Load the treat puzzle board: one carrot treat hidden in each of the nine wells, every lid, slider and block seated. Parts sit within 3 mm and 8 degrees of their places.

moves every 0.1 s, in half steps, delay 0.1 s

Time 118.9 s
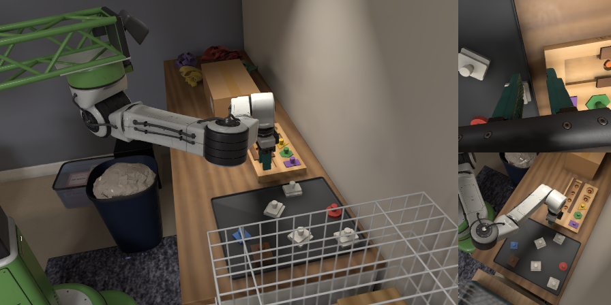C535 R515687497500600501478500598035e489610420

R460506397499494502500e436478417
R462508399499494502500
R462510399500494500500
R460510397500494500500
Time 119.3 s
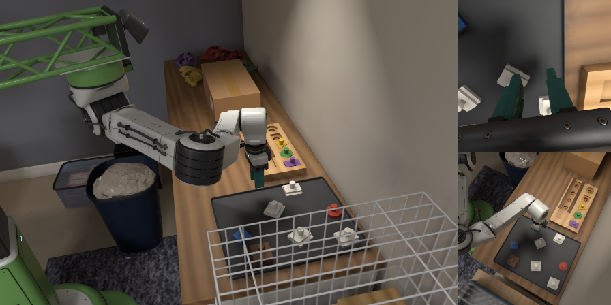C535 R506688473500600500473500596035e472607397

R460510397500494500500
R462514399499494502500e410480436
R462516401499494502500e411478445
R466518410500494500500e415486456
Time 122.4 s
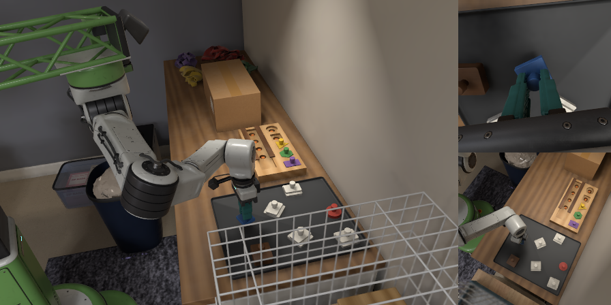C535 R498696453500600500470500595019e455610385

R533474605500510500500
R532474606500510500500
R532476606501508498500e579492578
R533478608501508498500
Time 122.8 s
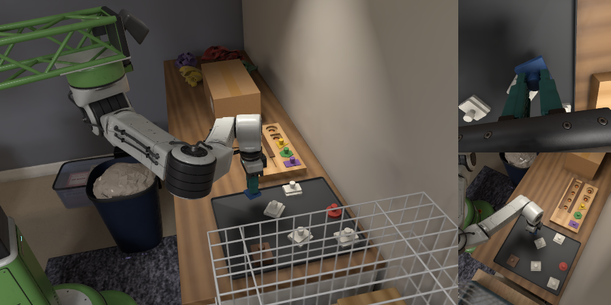C535 R505690475500600499478501597019e473611398

R533480608501510498500
R532480606502510501500
R533482605500510500500
R533484608501510498500e551490599
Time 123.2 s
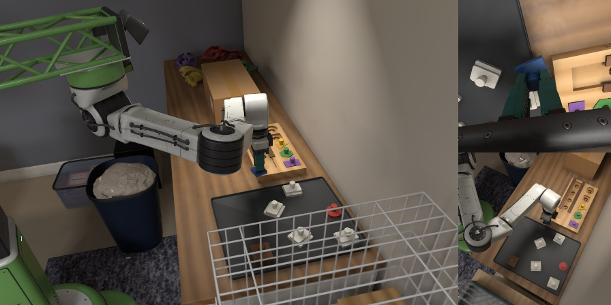C535 R511685498500600500484500599019e488611417

R533486608501508498500
R533488608501508498500
R533490608500510500500
R533494608500510500500e525496611
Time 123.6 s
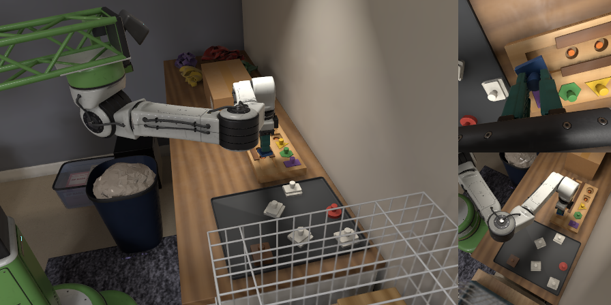C535 R519681524500600500492500600019e499611444

R533496608501510498500e518494610
R533500608501510498500
R533506608501510498500
R533516608501508498500
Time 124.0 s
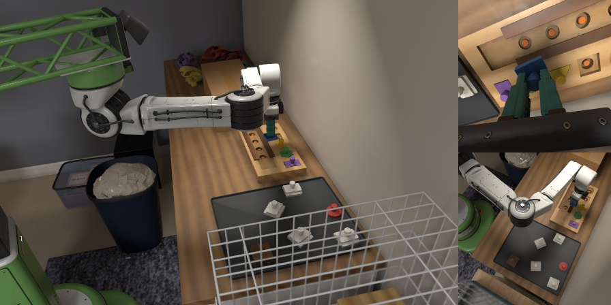C535 R526681547499600500499500600019e501612468

R533528602501508498500e486514615
R527542584501508498500
R520552561500506497500
R512554533500504497500
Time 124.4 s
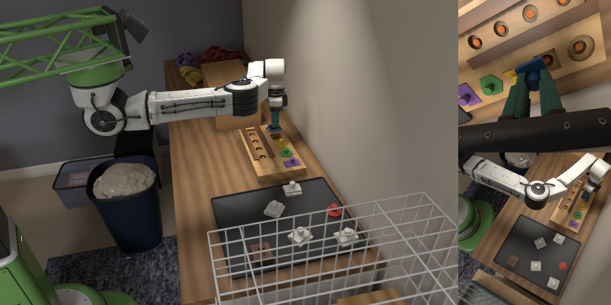C535 R532687566499600500506500600019e497618491

R507542514
R503524500
hold
hold
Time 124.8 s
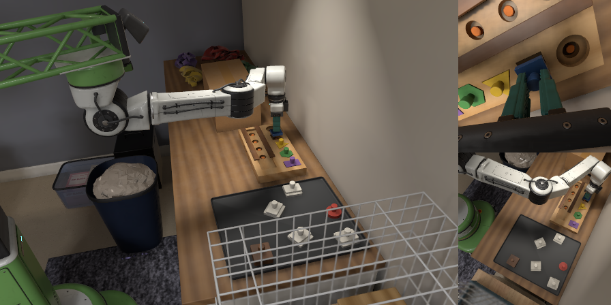C535 R533694569500600500507500600019e496621493

hold
hold
R500506500
R500512500500498500500
R500514500
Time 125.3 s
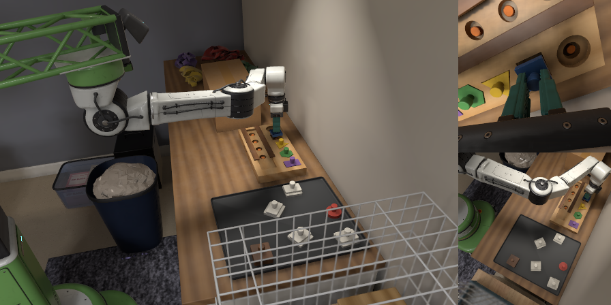C535 R533695569500600500506500600019e496622493

R500512500500498500500
R500512500
R500514500
R500514500
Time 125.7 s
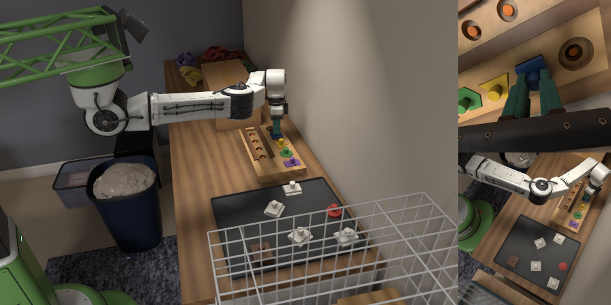C535 R533698569500600500505500600019e495623494

R500514500
R500512500
R498508499
R498506499500500500512
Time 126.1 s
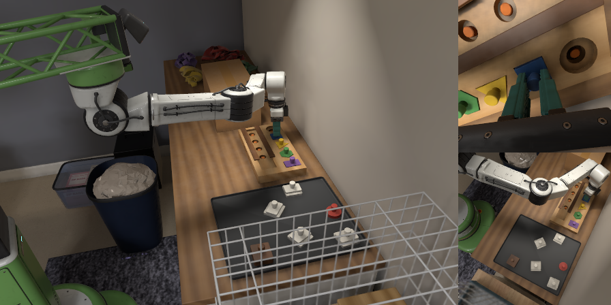C535 R533699569500600500505500600019e495624494

hold
R500502500
hold
hold
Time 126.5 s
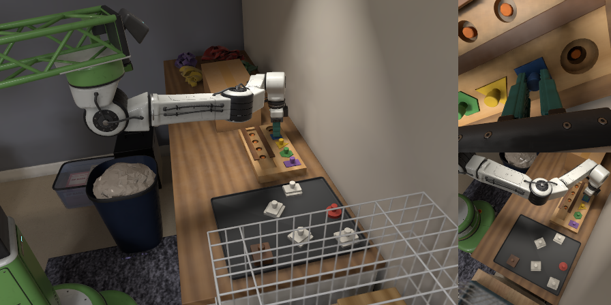C535 R533700569500600500505500600024e495624494

hold
hold
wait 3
R500486500e504480495
R501468496
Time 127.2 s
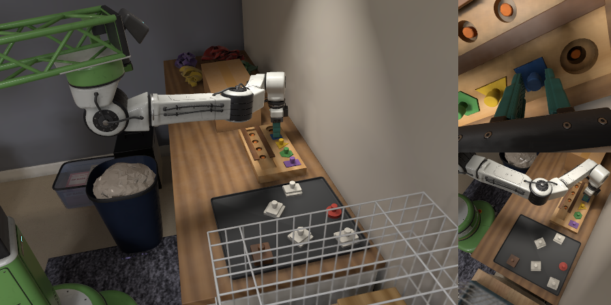C535 R533700569500600500505500600031e495624494

R510456469500498500500
R518454440500496500504
R529464415500496500500e522470417
R532476402500496500500e518476409
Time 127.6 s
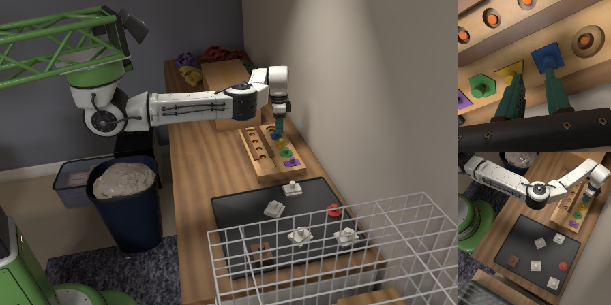C535 R537689558501600500503500600031e499618482

R534490393499496502500e511484405
R535494391499494502500e505490409
R534496393500494500500e501490410
R534498393500494500500e497492415
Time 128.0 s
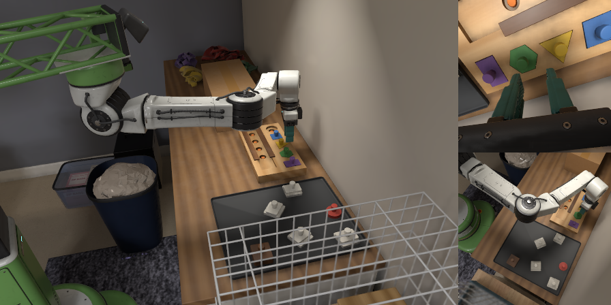C535 R543687539501600500500500600035e501616467

R535500391e494490420
R534502393499496502500e490492424
R532504392499494502500e486494426
R534504393500494500500e486494435
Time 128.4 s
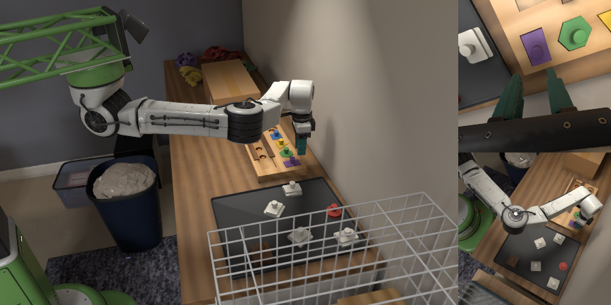C535 R550687516500600500496500600035e500615450

R535506391500496500500e484494438
R535510391500496500500e484498443
R534510393500494500500e483500448
R534510393500494500500e482500452
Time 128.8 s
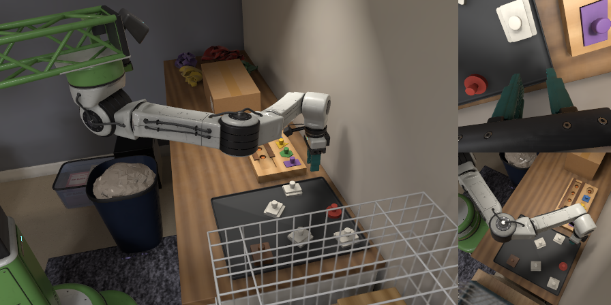C535 R558688493500600500493500600035e496615436

R534512393500494500500e483502458
R535516394e485504467
R530518403500496500500
R525522419
